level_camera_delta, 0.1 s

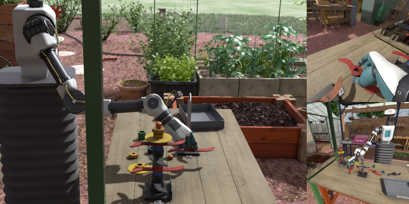R 155 708 1622, 42 87 26, 52 0 -85, 19, tips 15 23 124, 15 69 125, 6 44 63, -10 42 56, -22 41 51. Base. Camera 788, 0 31 95, 100 -1 0

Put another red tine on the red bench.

R497541490500501500485t502520495i503479494m500500500r500500500l500500500 B500500500
